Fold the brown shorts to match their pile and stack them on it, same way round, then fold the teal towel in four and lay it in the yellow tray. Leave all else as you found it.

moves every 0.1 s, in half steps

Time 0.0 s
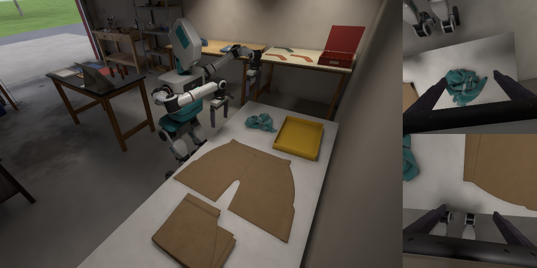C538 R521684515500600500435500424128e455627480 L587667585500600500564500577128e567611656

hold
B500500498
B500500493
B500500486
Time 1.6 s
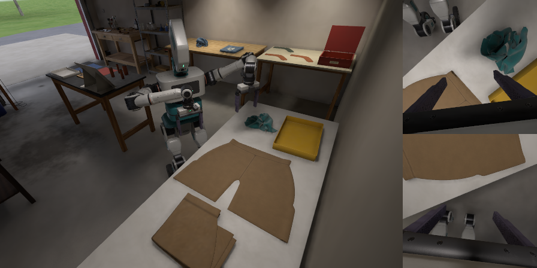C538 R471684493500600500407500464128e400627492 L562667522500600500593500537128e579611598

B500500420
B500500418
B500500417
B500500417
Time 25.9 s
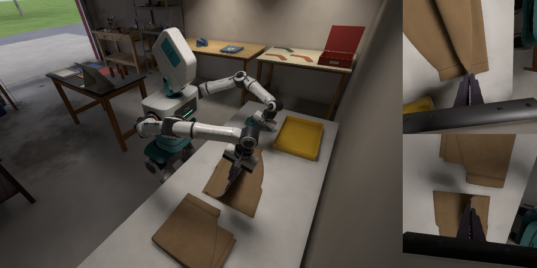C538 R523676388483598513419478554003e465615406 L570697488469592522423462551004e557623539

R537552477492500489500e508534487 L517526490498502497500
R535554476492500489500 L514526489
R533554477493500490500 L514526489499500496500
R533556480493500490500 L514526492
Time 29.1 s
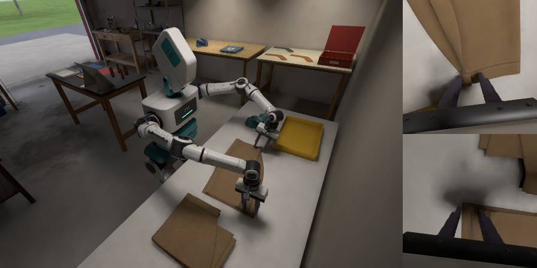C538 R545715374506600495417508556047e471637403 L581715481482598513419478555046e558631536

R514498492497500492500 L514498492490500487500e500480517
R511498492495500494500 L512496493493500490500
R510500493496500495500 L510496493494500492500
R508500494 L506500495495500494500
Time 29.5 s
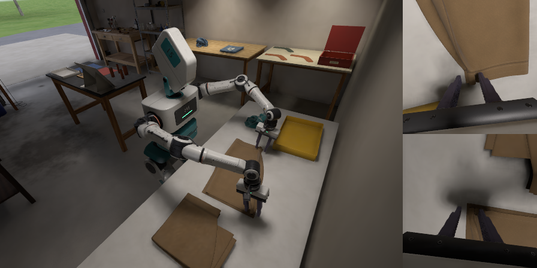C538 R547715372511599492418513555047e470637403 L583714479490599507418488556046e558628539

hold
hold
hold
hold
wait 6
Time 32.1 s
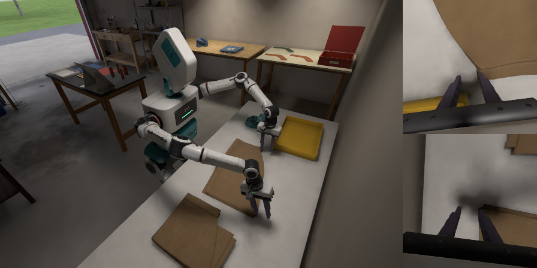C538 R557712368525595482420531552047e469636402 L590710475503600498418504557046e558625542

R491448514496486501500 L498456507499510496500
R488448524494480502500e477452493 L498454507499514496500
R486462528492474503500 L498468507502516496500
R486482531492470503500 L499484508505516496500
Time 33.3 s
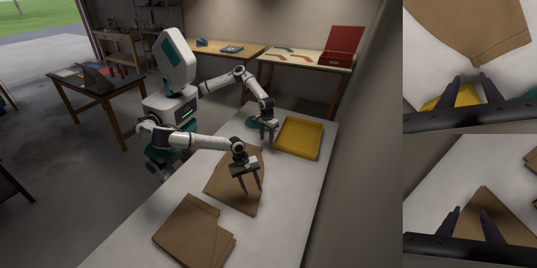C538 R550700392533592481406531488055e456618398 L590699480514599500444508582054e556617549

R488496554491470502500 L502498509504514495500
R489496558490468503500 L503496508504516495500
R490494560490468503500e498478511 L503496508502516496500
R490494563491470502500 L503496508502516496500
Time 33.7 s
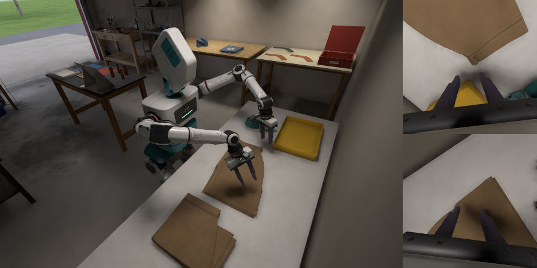C538 R548699405536591482411528463055e454614399 L591699482517599500454508589054e556616551

R489498566491470502500 L503496508504516495500
R491498567491468502500 L502496509504514495500
R490498570491468502500 L504498509504514495500
R490496576490470503500 L504498509504516495500
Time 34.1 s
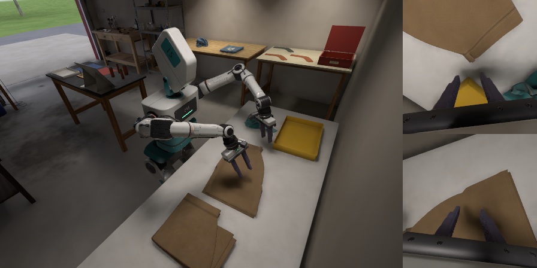C538 R546698420539590484422524441055e455611401 L592698483521598500465507593054e556616553

R489498578490470503500 L504498509504516495500
R489498578491470502500 L504498509504516495500
R490498583491470502500e519482528 L506498508502514496500
R491498584491468502500e522480536 L506498508502514496500
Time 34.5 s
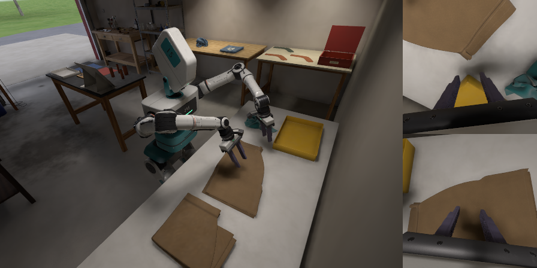C538 R544697438542590486438517424055e459607407 L593697485525597499477507597054e556615555

R490498590491468502500 L504500509504516495500
R489498591490470503500 L504500509504516495500
R489500591490470503500 L506498508504516495500e505510516
R490500596491470502500 L507498510504514495500e506514518
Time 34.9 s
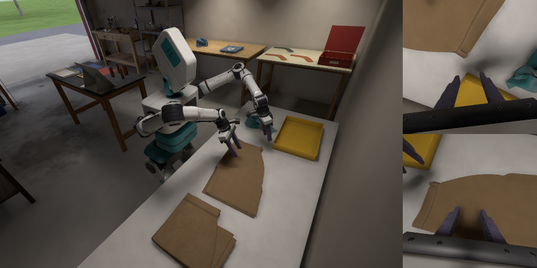C538 R542697458543590489457509410055e465604416 L594697487529596499489505599054e556616558

R491500597491470502500 L506500508504514495500
R490500596491470502500 L506500508502514496500
R490500596491472502500 L506498508502514496500
R491500594494472502500 L506500508502514496500
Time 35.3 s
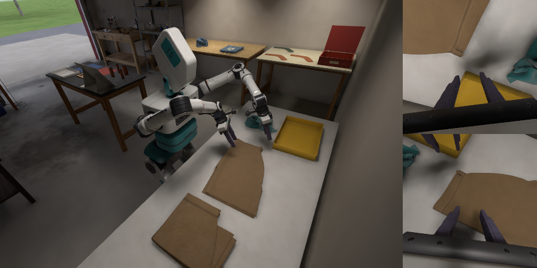C538 R541697479543590492478502402055e473602428 L596697489532595497500503600054e557617562

R493500583494476502500 L506500508502512496500
R495500569496480501500 L506500505502510496500
R494500552497486500500e511498537 L502500503502508496500
R497500535497492500500 L502500503
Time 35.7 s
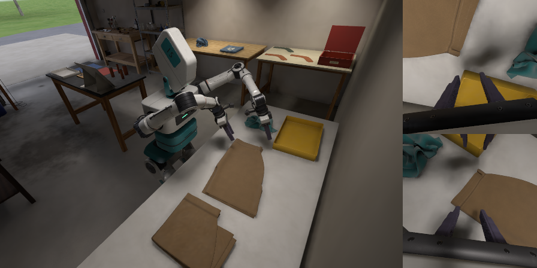C538 R540697493544590495491499400055e477603437 L596697490534594496507502600054e557617564

R498500517
R501500504500498500500
hold
hold
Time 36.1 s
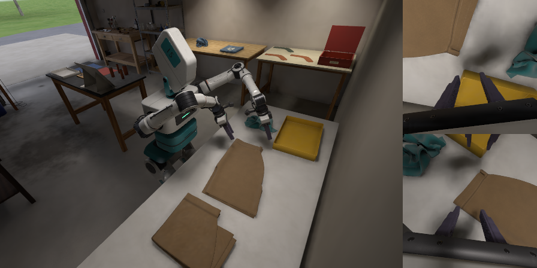C538 R540697494544590495492498400055e478603439 L597697490534594496507502600054e557617564

B499500499
B499500492
B500500479
R499500498 L500500497 B501500465
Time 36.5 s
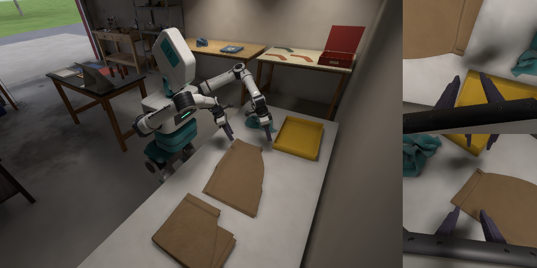C538 R539697490543590493488498401055e475603438 L596697484534594495511502599054e558617561

L499500496 B500500452
R500498497 L498500497500502500500 B500500441
R499498498 B500500433
R499500498 B500500429
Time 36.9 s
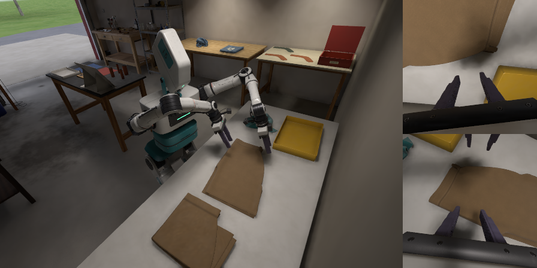C538 R532697472541590485470498405055e461603433 L587697455532594488530502595054e564617540

B500500428
B500500431
B500500436
B500500444
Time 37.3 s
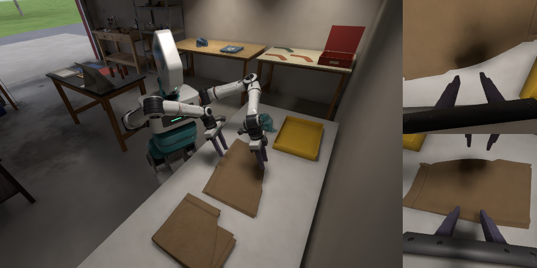C538 R521697454538590477451498413055e444603431 L571697427529594482549501587054e566617513

L500500500500500500500 B500500455
B500500469
R501500502 L501500502 B500500484
R502500503 L502500503
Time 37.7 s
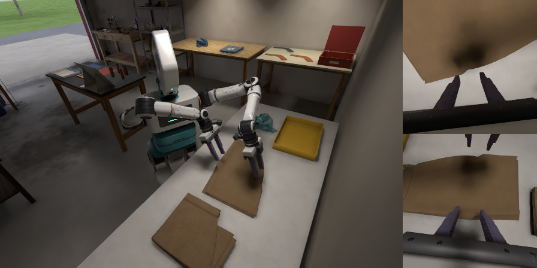C538 R516697448536590474444498417055e435603431 L564697416528594480556501583054e565617500

hold
hold
hold
hold
R503508498 L500508500
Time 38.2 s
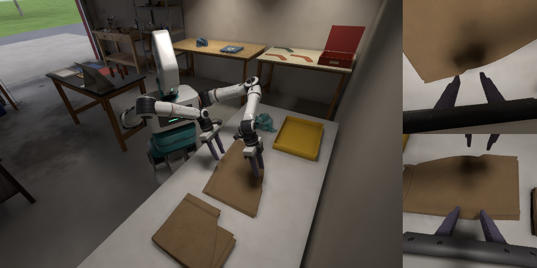C538 R516697449535590474444498417055e435603431 L564697417528594480556501583054e566617501

R508516494 L502516499
R513526490 L502528496
R514534489 L502536496
R513540490 L502540496
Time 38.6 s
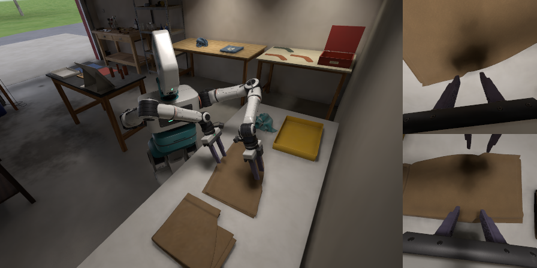C538 R519703447535590474444498417055e438606430 L564703416528594480556501583054e566620499

R512540489 L500540497
R507542492 L499542498
R503542498 L499542498
R502538499e512528493 L500538500e508532494
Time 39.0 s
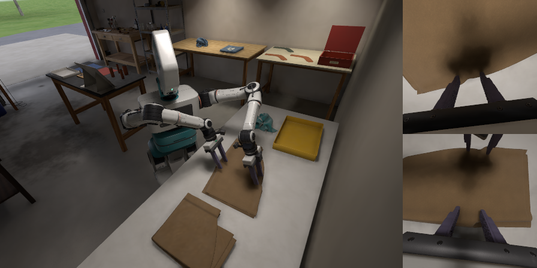C538 R520712445535590474444498417055e442611430 L564712416528594480556501583054e566624497

R502530499e509534486 L502532499
R502522499e506526488 L500524500
R500514500 L500514500
R498508501
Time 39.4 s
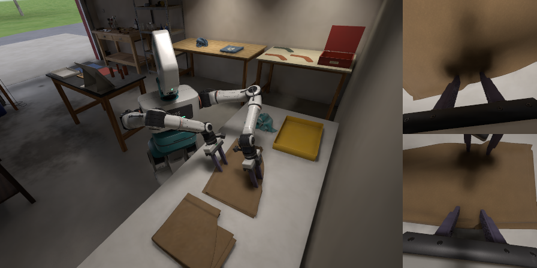C538 R521717445536590474444498417055e443616428 L565717416528594480556501583054e567628496

hold
L498506501
hold
R500506500501500502493 L500506500501500502493
hold
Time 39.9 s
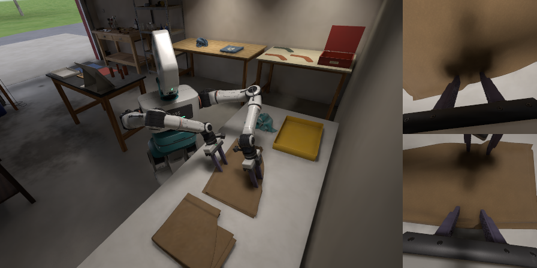C538 R521717445536590474444499417055e443617428 L565717416528594480556501583054e567628496

hold
R498504501498500501504 L498506501500500500504
R497504500498500501493 L498506501500500500493
hold
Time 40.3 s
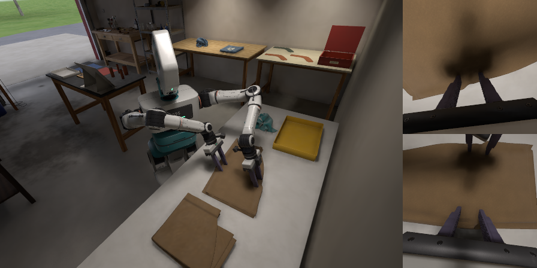C538 R521717445536590474444498417048e443616428 L565717416528594480556501583048e567628496

hold
hold
R499504498501500502493 L501506502501500502493
hold
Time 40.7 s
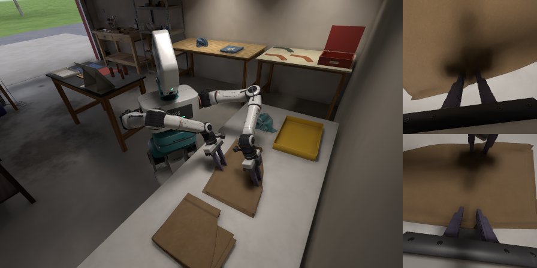C538 R521717445536590474444499417035e443616428 L565717416528594480556501583034e567628496

R500504500500500500493 L500506500500500500493
hold
R499504498498500501493 L500506503501500502493
hold
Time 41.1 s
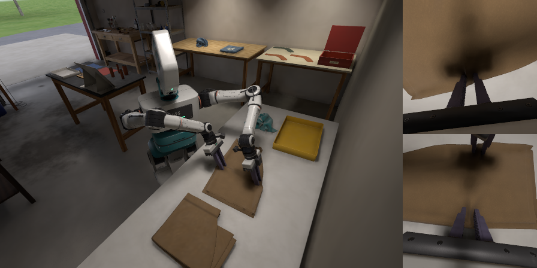C538 R521717445536590474444498417021e443616428 L565717416528594480555501583020e567628496

R499506498501500502493 L500506500500500500493
hold
R499504498500500503494 L500506500501502502495
hold
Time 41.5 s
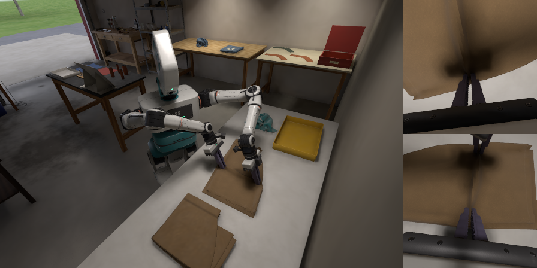C538 R521717445535590474444498417008e443617428 L564717416528594480556501583008e567628496

R497506500500500500497 L501506502500500500497
hold
R499506498500502500497 L501506502500500500497
hold
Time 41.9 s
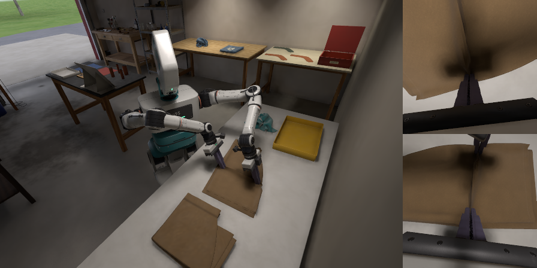C538 R521717445536589474444499417004e443616428 L564717416528594479556502583002e567628496

R499506498500500503500
R497506500500500503504
hold
L501506502503500500504
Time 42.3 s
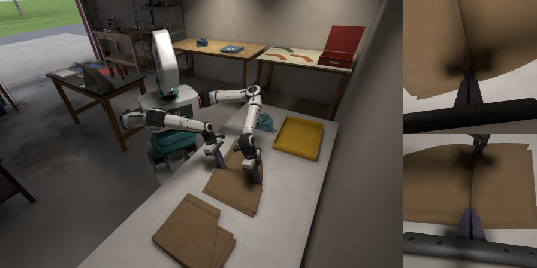C538 R521717445536590474444498417004e443616428 L564717416528594479556502583002e567628496

hold
hold
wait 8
R500498500501500502490 L501498502500500500490
R500490500 L501490502
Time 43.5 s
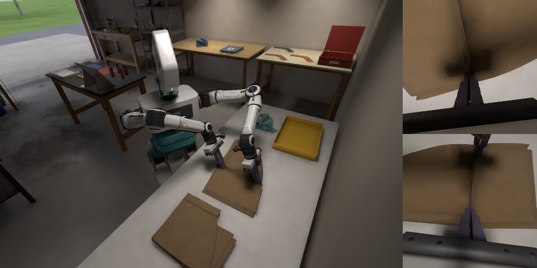C538 R521716445536590474444498417004e443616428 L564717416528594480556501583003e567628496

R499478498 L503476500
R497466500 L503464500
R498462501 L500460500
R500462500 L500464500
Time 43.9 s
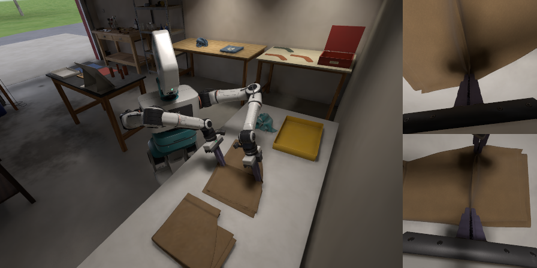C538 R521710445535590474444498417004e441613428 L564710416528594480556501583002e567625498

R500466500 L502468499
R500472500 L502472499
R500480500 L500478500
R500488500 L500486500
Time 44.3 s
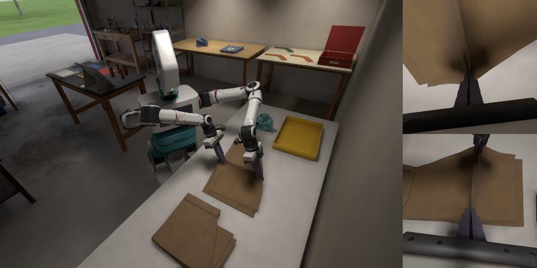C538 R521704445535590474444498417004e439610428 L565704416528594480556501583002e567623499

R500494500
hold
hold
hold
R500506500 L500508500
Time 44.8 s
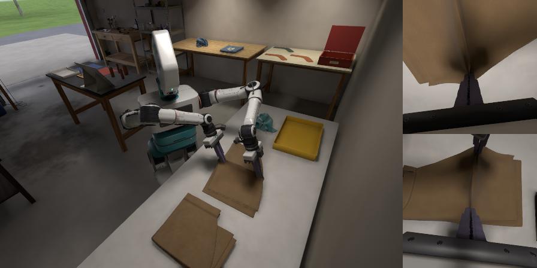C538 R521703445535590474444498417004e439610428 L565703416528594480556501583002e567623499

R500516500 L499516498
R500526500 L499526498
R499534498 L500532500
R497538500 L500536500
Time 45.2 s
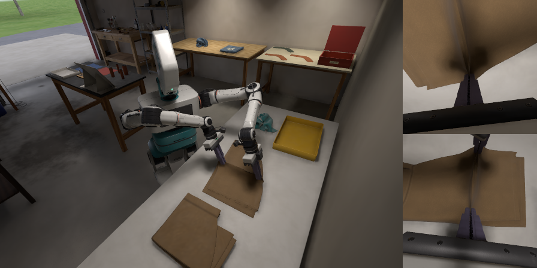C538 R521708445535590474444498417004e440613427 L564708416528594480556501583002e567625498

R498536501 L499538498
R499532498 L500532497
R500526500 L500528500
R500520500 L500520500
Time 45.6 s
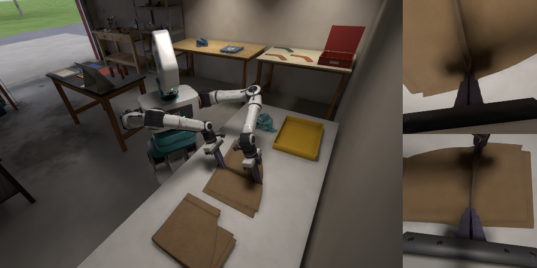C538 R520715445535590474444498417004e442616427 L564715415528594480556501583002e567628496

R499514498 L500514500
R499508498
hold
hold
R497504500500500500519 L501506502501500502524
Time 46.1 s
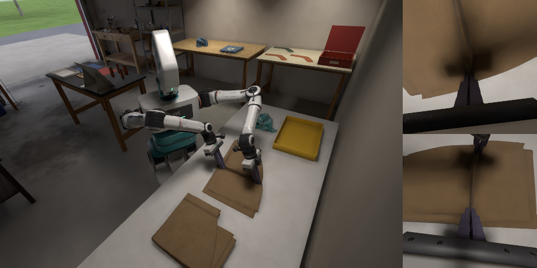C538 R521717445536590474444498417004e443617427 L564717415528594479556501583002e568628496

hold
hold
R500504500
hold
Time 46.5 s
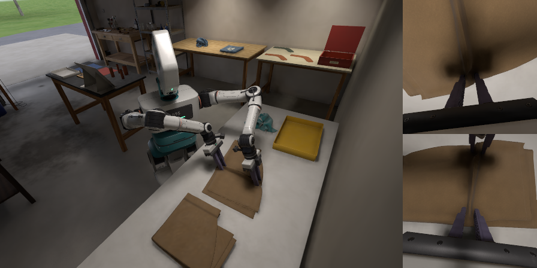C538 R520717445536590474444498417022e443617427 L564717415528594480556501583026e568629496

L500504500
hold
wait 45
R500502500501500502522 L500504500500500500522
hold
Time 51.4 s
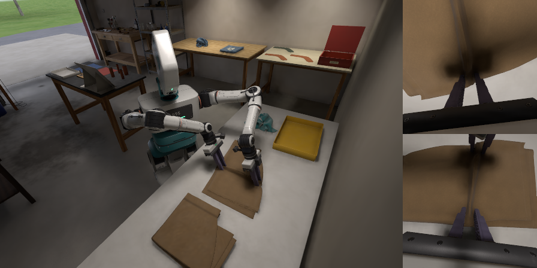C538 R520717445535590474444498417022e443617427 L564717415528594480556501583026e568629496

hold
hold
L501504502
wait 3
R500504500500500500522 L501504502500498500522
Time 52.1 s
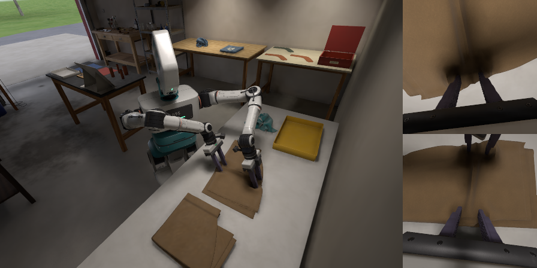C538 R520717445535590474444498417044e443617427 L564717415528594480556501583048e568629496

hold
hold
hold
hold
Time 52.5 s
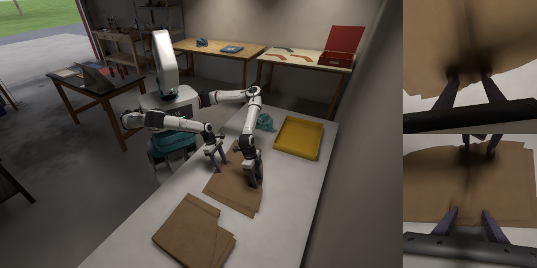C538 R520717445536590474444498417066e443617427 L564717415528594480556502583069e567629496

R501502502
hold
hold
R500490500 L502492503
R502474499 L501476504
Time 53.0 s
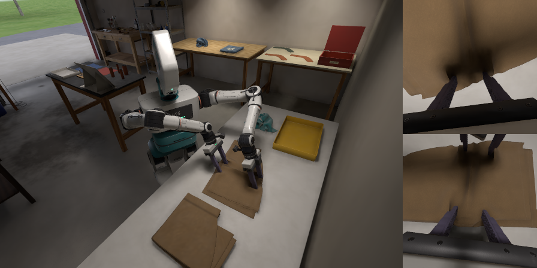C538 R520715445535590474444498417066e442616427 L564716415528594480555501583070e568628496

R502456496 L499456506e498474514
R503446490e481470502 L497444512
R508464474 L494462535
R515488456 L491488557
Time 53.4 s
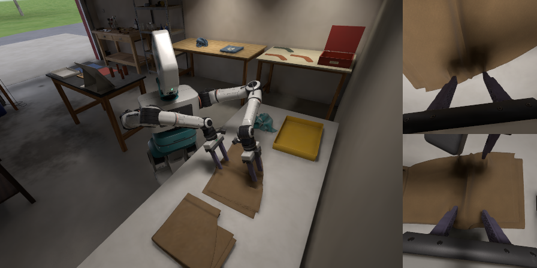C538 R521707440535590474444498417066e439612427 L563707421528594480556502583070e568623501

R514502449 L492502566
R514500449 L495500566
R516498448 L494500568
R516502448 L492502566
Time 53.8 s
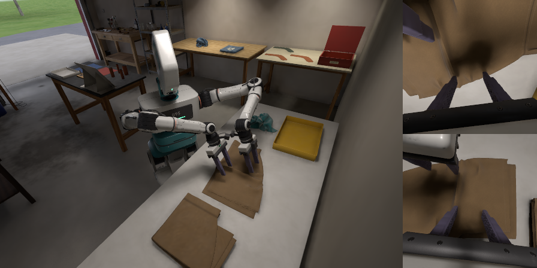C538 R524707429535590474444498417066e436615422 L562707436528594479556502583070e573624514

R515502446 L494502568e517526562
R515500446 L494502568
R515500446 L495502566
R516502445 L495500566
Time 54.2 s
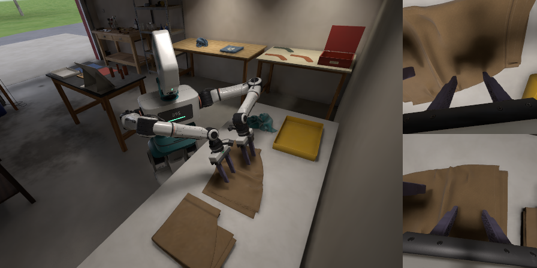C538 R527707417535590474444498417066e435619419 L561707450528594479556502583070e576629528

R516502445 L495502566
R517502447 L495504566
R517510450 L496512561
R516520455 L497520552
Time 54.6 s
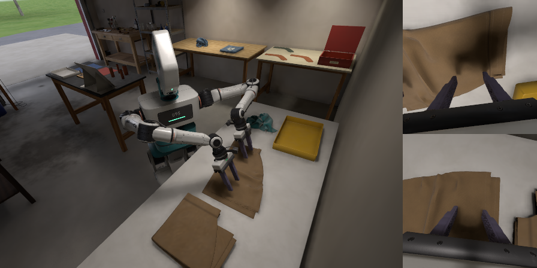C538 R531709405535590474444499417066e435625417 L560709464528594479556502583070e576636543

R511532469 L498532534
R506540485 L499540516
R502534493 L499536506
R502522496 L501524504e501514502
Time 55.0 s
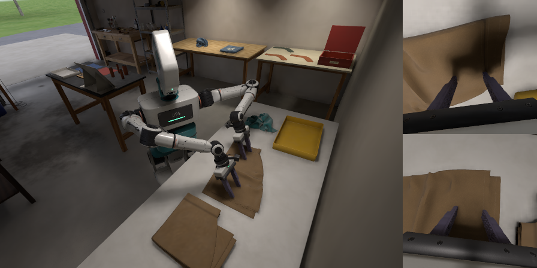C538 R532716402535590474444498417066e437630416 L560716468528594480556501583070e576640547

R502512499 L500512503
hold
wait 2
R500502500
R499502498
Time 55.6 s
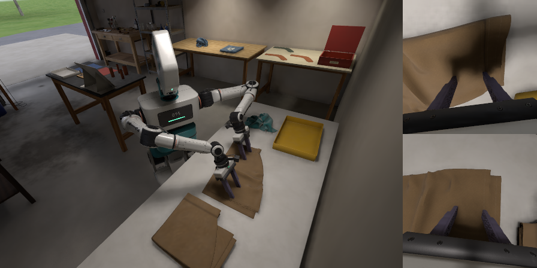C538 R532717402536590474444499417066e437631416 L560717468528594480556501583070e576642547

R498502497 L502502503
R494502492 L505502506
R492502486 L506504508
R490502483 L506504511
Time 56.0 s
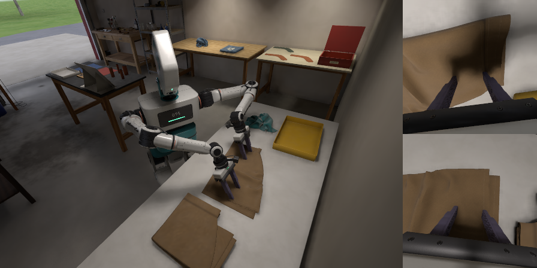C538 R531717400536590474444499417066e436631416 L561717469528594480556501583070e576642549

R490502483 L507502512
R489502486 L507502512
R489502486e493490498 L507504512
R491502484e493492498 L508504511
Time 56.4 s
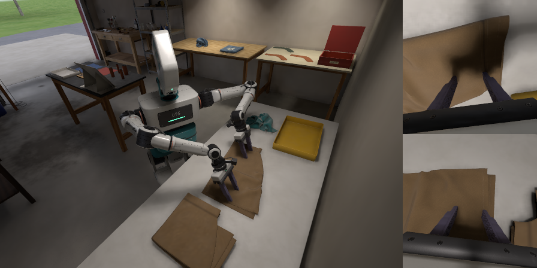C538 R528717397536590474444499417066e434630414 L563717471528594479556502583070e575644553

R492502486 L507504510
R494502489 L506504508
R495502494 L503504508
R498502497
